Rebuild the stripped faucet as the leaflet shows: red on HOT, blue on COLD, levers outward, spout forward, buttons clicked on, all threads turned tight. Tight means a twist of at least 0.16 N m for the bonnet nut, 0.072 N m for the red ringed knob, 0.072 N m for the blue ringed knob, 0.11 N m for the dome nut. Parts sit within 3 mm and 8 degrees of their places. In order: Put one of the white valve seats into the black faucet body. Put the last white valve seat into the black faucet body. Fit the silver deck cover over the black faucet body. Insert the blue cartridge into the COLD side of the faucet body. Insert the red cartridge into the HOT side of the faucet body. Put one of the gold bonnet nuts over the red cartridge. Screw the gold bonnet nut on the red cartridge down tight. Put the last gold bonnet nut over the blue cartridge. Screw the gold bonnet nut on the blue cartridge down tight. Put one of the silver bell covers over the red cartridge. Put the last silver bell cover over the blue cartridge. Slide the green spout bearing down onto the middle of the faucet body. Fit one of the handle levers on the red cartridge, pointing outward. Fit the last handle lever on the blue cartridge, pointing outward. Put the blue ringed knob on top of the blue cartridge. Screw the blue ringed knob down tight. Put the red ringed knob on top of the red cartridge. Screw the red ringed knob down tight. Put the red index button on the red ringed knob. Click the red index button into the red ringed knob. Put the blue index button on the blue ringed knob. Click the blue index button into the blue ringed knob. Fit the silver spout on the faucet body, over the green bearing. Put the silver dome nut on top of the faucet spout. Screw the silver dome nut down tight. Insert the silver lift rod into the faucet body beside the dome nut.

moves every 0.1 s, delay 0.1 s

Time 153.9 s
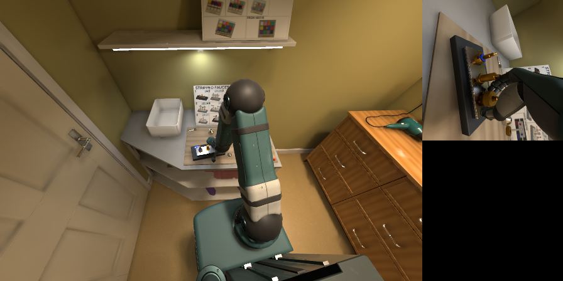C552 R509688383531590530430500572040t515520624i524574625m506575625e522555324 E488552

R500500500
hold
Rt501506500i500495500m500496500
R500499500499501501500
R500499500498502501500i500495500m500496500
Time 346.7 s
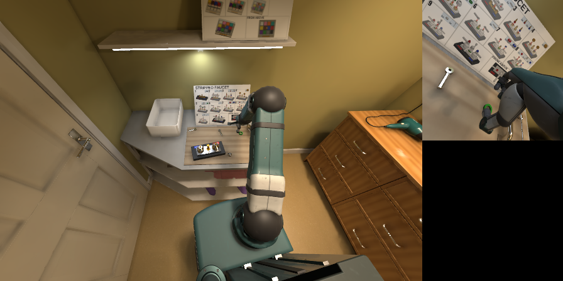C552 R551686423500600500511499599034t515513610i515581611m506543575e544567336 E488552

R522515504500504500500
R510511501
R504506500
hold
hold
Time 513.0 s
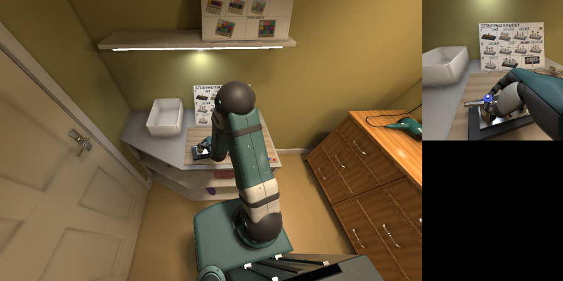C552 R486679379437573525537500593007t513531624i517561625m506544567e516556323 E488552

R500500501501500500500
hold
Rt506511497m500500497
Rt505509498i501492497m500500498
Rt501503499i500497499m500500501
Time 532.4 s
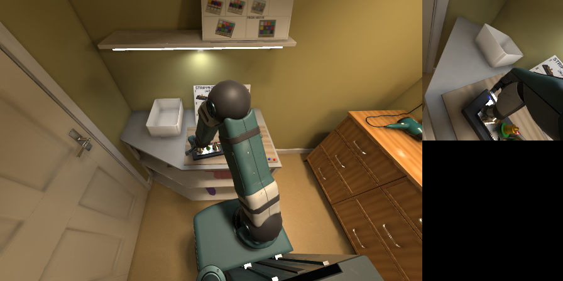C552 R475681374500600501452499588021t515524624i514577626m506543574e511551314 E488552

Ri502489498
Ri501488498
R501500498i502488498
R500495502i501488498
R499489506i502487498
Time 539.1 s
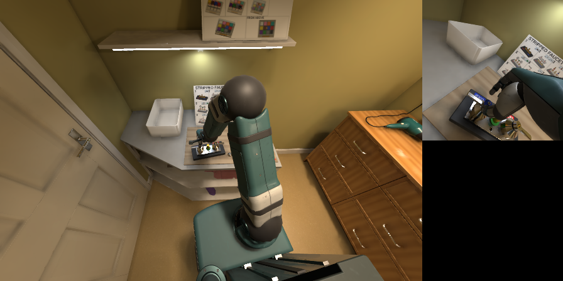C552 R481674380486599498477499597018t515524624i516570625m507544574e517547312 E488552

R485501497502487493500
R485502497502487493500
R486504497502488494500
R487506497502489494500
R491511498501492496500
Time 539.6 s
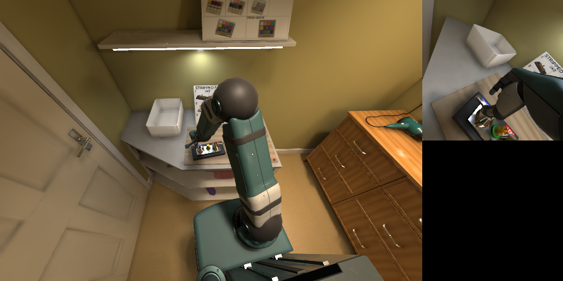C552 R475676378499600500456499590018t515524624i516570625m507544574e513549312 E488552

R496516498
R500515496500499500500
R501509493
R502504490
R503501490
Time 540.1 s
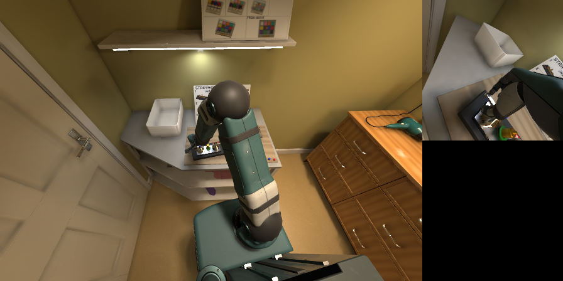C552 R474681376500600500453500588018t515524624i516570625m507544574e511551315 E488552

R503500491
R503500491500499500500i499497499
Ri500494499
Ri500492499
R501501498i501490499
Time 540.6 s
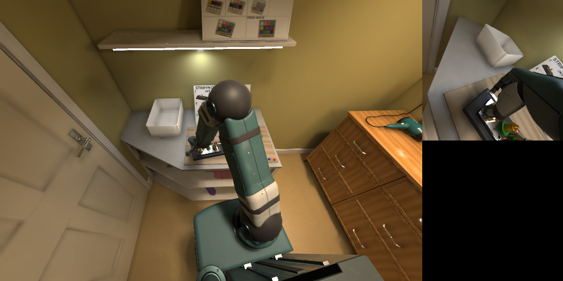C552 R475681373500600501452499588021t515524624i514575626m507543574e511550314 E488552

Ri501489499
R501500499i501489499
R500495502i502488498
R499489505i502488498
R499484506i502488498
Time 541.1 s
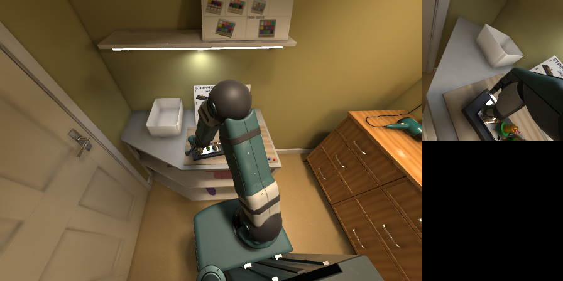C552 R475679374500600501452499588018t515524624i515569625m507543574e512550313 E488552

R499484504500501500500
R499490503i499502500
R500496502i499507501
Ri499507501
hold
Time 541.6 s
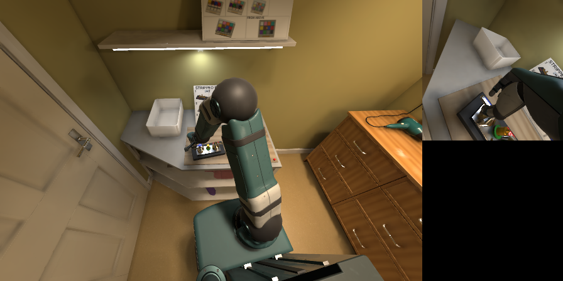C552 R474675375500600501453500588016t515524624i515566625m507543574e513548311 E488552

hold
R502499500501497498500t500501500
R505499502503495496500t501505499i501496499
R508498503504493495500t501500500i500501500
R510498504505491493500t501506499i501494499m500500499
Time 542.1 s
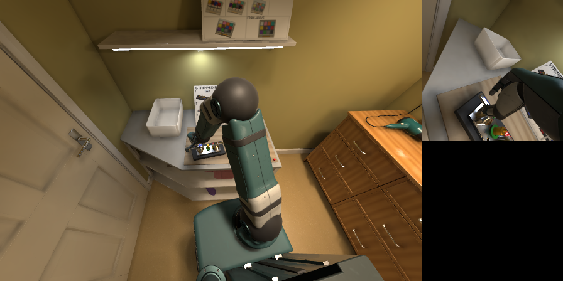C552 R476675376504600504447499585014t515527624i516567625m507543574e514547310 E488552

R510497504506489492500t501511497i501489497m500500497
R511497504506489492500t501517495i502483495
R511497504506490492500t499495502i499506502m500500502
R511499504506490493500t499489503m500500502
R509504503505492494500i498512503m500500502
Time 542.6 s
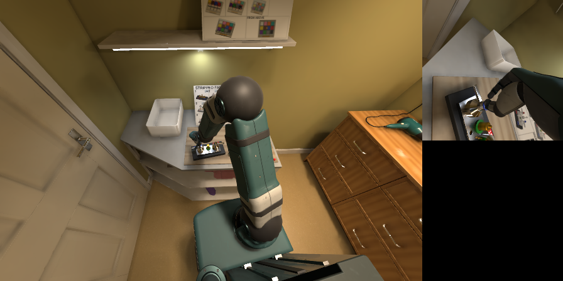C552 R482673379516598515433499574003t516534623i516560624m507543573e515546310 E488552

R506510501503495496500
R503513501501498498500
R502513501500499499500
R501509500
R500503500
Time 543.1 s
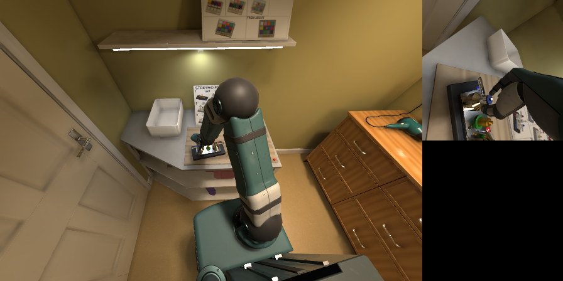C552 R484678379520596520428500570015t515526624i515568625m507543574e515549313 E488552

hold
hold
R500500500500501501500t500505500i500495500
R500500500499502501500
R501500500498503502500i500495500
R501500501498503502500t500504500i501495500
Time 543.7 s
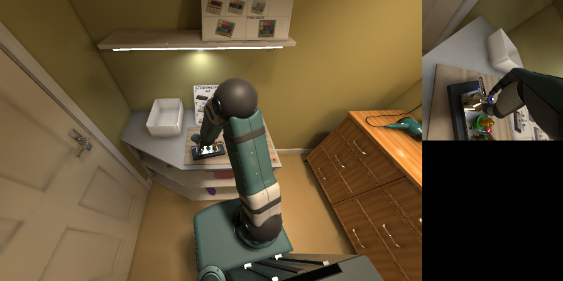C552 R484679379519596520429500571010t515529624i515564625m507543574e514549314 E488552

R501499501499503502500t500502499i501496499
R501500500498503502500t501509498i502490497m500500498
R501500500497504502500t501515495i502485494m500500497
R501500501496508505500t501516495i502484494m500500497
R502499502492520513500t501517495i502483494m500500497
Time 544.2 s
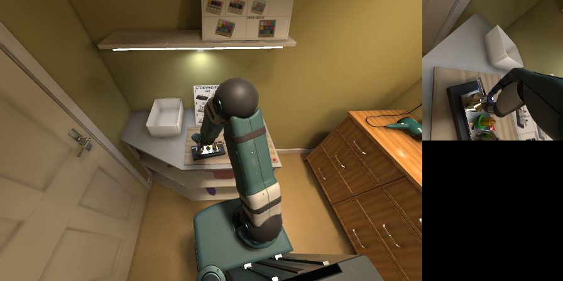C552 R484679379517597515434500575007t516531624i516562625m507544572e515549314 E488552

R504499502489532520500i503483494m500500497
R505500502489538525500t502514496i502486496m500500497
R506500501492537525500t504508498i501492498m500500497
R505500500495524517500t506507498i501493498m500500497
Rt507509498i502490497m500500497
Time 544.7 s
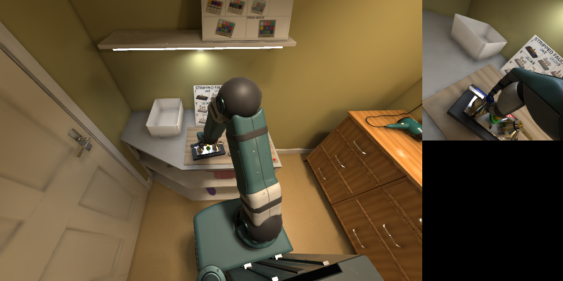C552 R485679379481598498486499599006t512532624i515562625m507544567e517549315 E488552

Rt506511497i502488496m500500497
Rt506513496i502486495
Rt505511497i501489496
Rt502503499i501496499m500500501
Rt500499500i500502500
Rt500496500i500503500
Rt500495500i500505500
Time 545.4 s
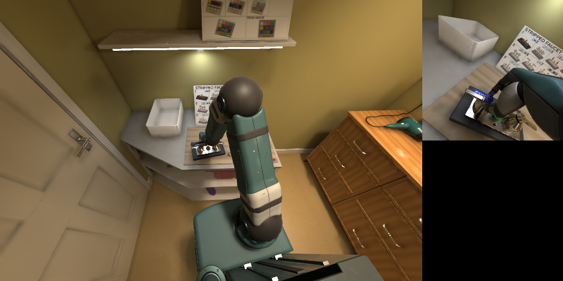C552 R485679379479598498490500599008t512531624i516563625m507544565e517549315 E488552

Rt502493500i500506500m500500504
Rt502496500m499500506
Rt502498501i499502500m499500506
Rm500500505
Rm500500502
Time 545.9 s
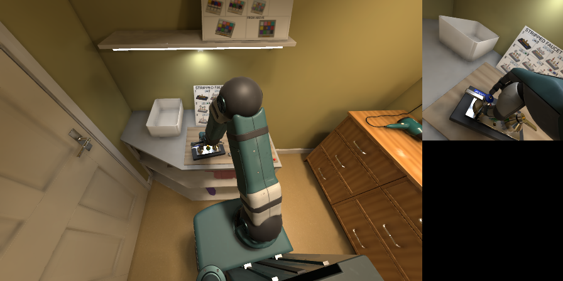C552 R485679379479598498490500599017t514524624i516569625m506544570e517549315 E488552

Rt501500500m500500502
Rm500500502
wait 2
R497500500504481487500t500503500i500498500
R495499499509462474500t501509498i501492498m500500498
R494499498514453469500t500504499i500497499m499500500
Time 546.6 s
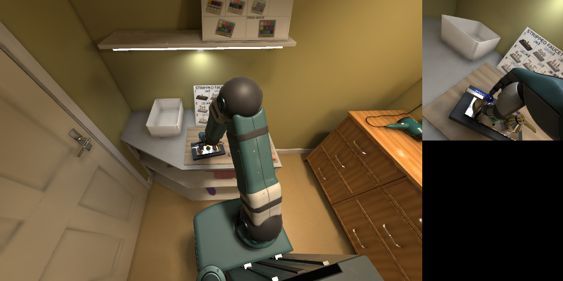C552 R485679379486599498480499598017t515525624i515569625m506543574e517550315 E488552

R495500496516456472500t501509498i501491498m500500498
R496500497512472483500t500500501i500500501m500500501
R498500498505489494500t500506499i501494499m500500499
Rt501512497i502489497m500500497
Rt500508498i501493498
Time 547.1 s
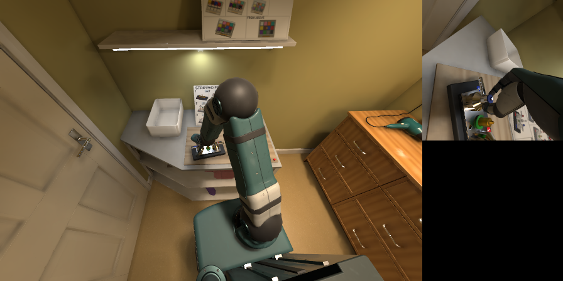C552 R484679379520596521428500570008t516530624i516564625m506543573e514549314 E488552

Rt500503499i500497499m500500497
Rt500501500i499499500m500500497
Rt501503500i500498500
Rt501506499i501495499m500500497
Rt501507498i501494498m500500497
R500501501499502501500t501508498i501493498
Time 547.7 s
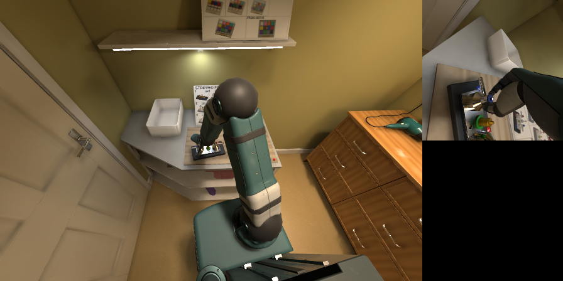C552 R484678379520596521428500570008t515531624i516563625m506543567e514549314 E488552

R500500501498503502500m500501498
R501500501497505503500m500501498
R501500501496509505500t501510497i501492498
R502500502492520512500t501508498i501493499m500501498
R504500503488531518500m500501499
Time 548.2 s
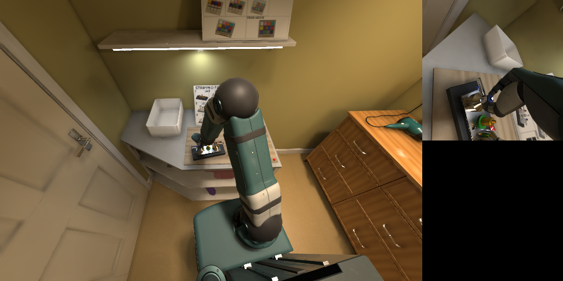C552 R484679379512599511441499581007t515531624i516563625m506545563e515549314 E488552

R505500503488536523500
R505500502491535523500
R504500501495522515500
R502500500498509506500t505509498i500493498
Rt505511497i500491497
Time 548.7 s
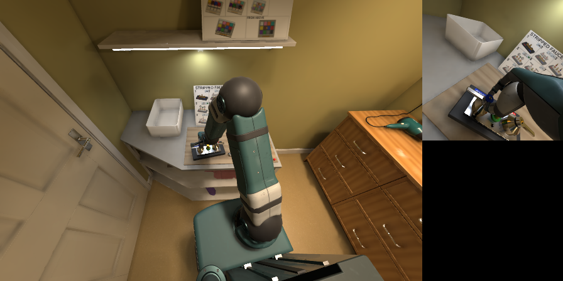C552 R485679379483599497484500599007t513532624i516563625m506545563e517549315 E488552

Rt506512497i501489496
Rt504510497i501491497
R500500501t502503499i501497499
Rt500499500i501502500
Rt500497500i500504500
R500500500t500495500i500505500
hold
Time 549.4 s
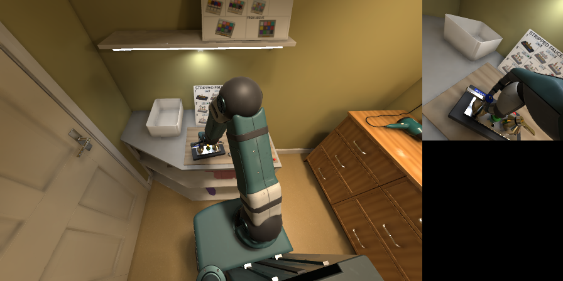C552 R485679380483599497484500599011t513530624i516565625m506545563e517549315 E488552

Rm500500501
Rt501498500m500499505
Rt502498501i499501501m500498507
Rm500498508
Rm500500506
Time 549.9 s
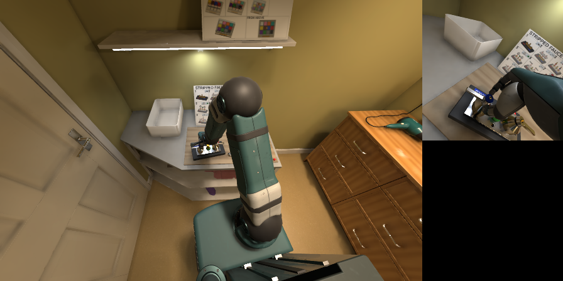C552 R485679380483599497484500599016t514525624i515569625m507543568e517549315 E488552

Rt501500500m500500504
hold
Rm500500502
hold
R500500500501497498500
R498500500504484489500
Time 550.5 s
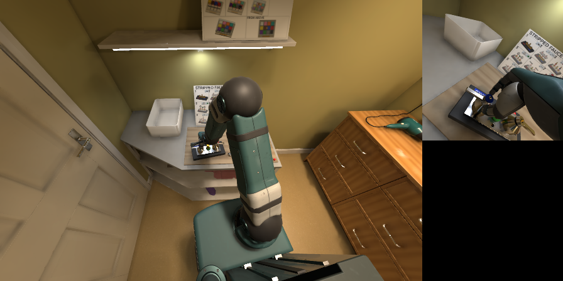C552 R485679380484599498483500599017t515525624i515569626m507543574e517549315 E488552

R496500499507470480500
R495500497510464476500
R495500496514462477500
R496501495518463478500
R497501495520466480500
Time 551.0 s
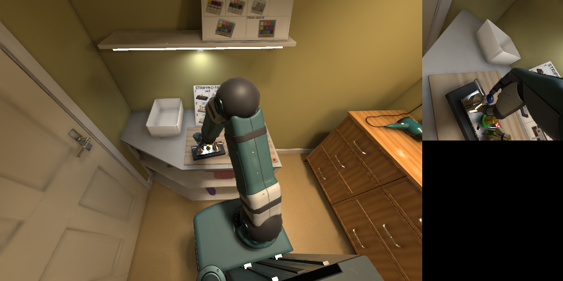C552 R484679379514598512439499579017t515525624i515569626m507543574e515549314 E488552

R498501497514479488500
hold
hold
R500500500500500500500
hold
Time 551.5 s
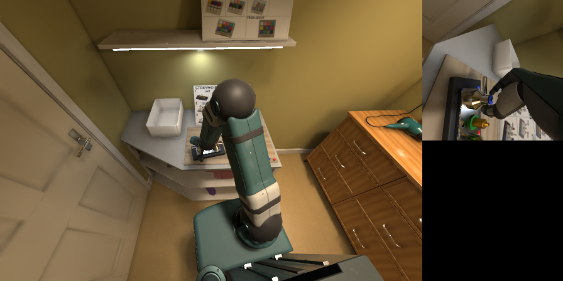C552 R484679379524590537417500555017t515525624i515569626m507543574e513550314 E488552

hold
Rt500505500i500493500
hold
Rt500505500i500492499
Rt500505500i501492500
Ri500498500
Rt500506498i501492497m500500499
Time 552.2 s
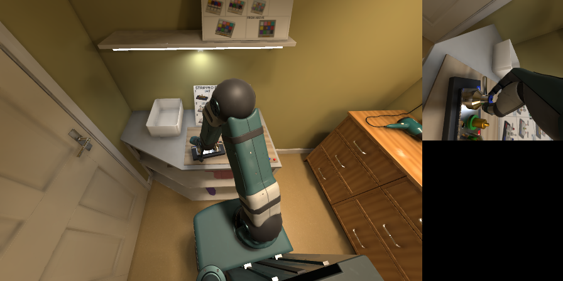C552 R484679379524590537417500555008t515530625i515562626m507543574e513550314 E488552

Rt501513496i503485494m500500497
Rt502519493i504479491
R501499500496505503500i503480492m500500497
R502498502489514508500t502519493i503480492m500500497
R502498502488516509500m500500497
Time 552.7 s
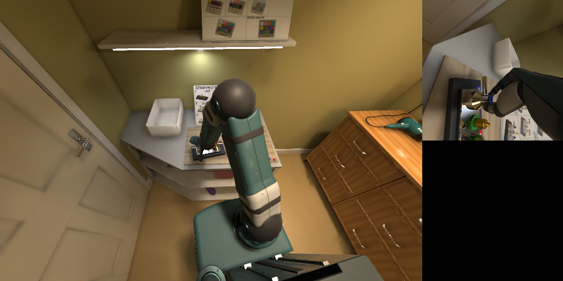C552 R484679379523592532420500559006t515531624i515561625m507543571e513550314 E488552

Rm500500497
hold
R501499500500501500500m500500497
hold
Rt505519494m500500497
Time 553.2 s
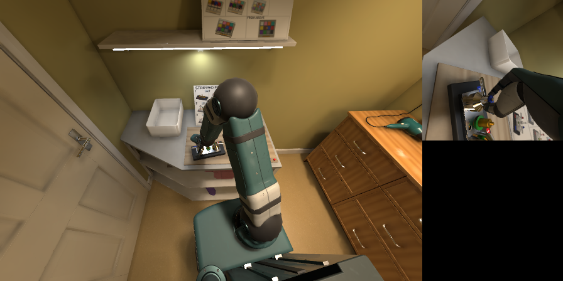C552 R484679379520596522427500568006t513531624i515561625m507544567e514549314 E488552

hold
R502499501497506503500m500501498
R503498502492516509500
R503498502491518510500
R503499501495511506500
hold
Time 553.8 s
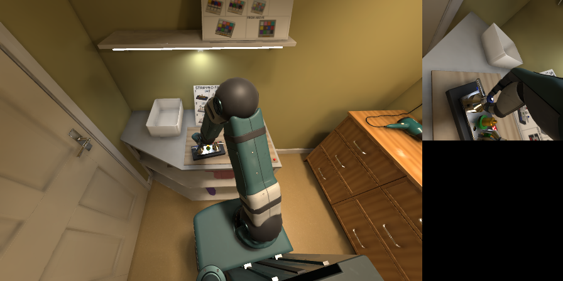C552 R484679379513599510441500581007t513531624i516560625m507545564e515549314 E488552

hold
R502499500496511506500t507519494m500500499
R503499501492520512500
R502499500494516510500
hold
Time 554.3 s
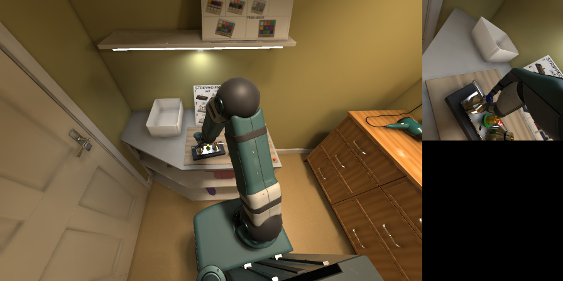C552 R484679380504600503454500589006t513531624i516560625m507545563e516549314 E488552

hold
hold
R502499500497511507500
R503500500495520513500
R503500500497516511500t508520493i503481493
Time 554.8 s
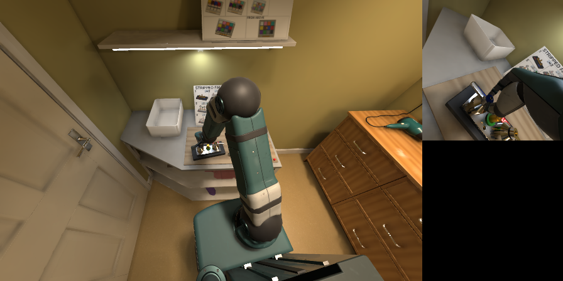C552 R484679380497600500464500593007t513531624i516560625m507545563e516549315 E488552

hold
hold
hold
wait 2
R502499500
hold
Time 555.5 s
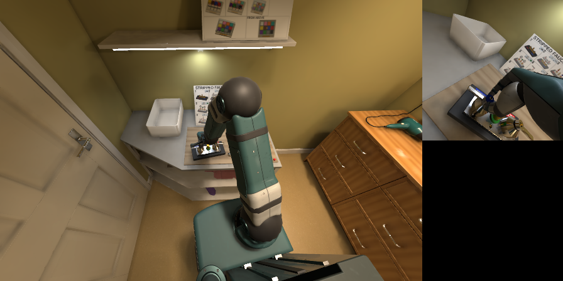C552 R484679380488599498477499597006t513531624i515561625m507545563e517549315 E488552

R502500500499501500500
hold
Rt508519493
R502499500500500500500t506514495i502485495
Rt502505499i501495499
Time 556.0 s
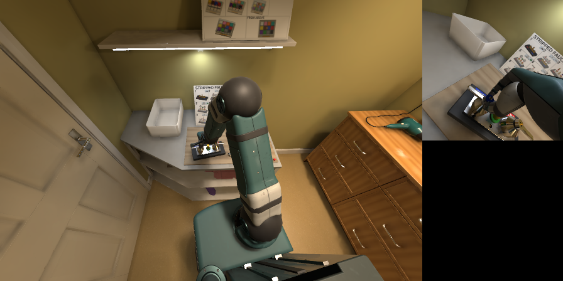C552 R485679380488599497478500597006t514532624i515561625m507545563e517549315 E488552

Rt499499500i500501500
Rt500497500i500503500
Rt500495500i500504500
Rt501493500i500507499m500501503
R500500500t501496500m500499504
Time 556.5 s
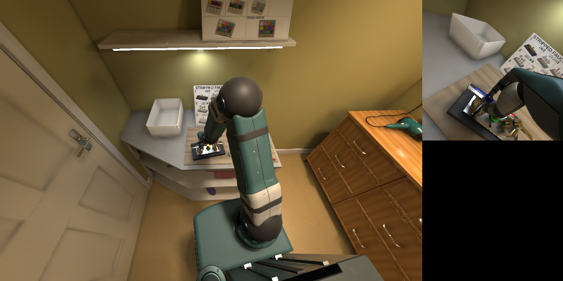C552 R485678380488599498478500597012t514528624i515564626m507545563e517549315 E488552

Ri500503500m499500506
Rm499500506
Rm500500506
Rm500499504
Rm500499503
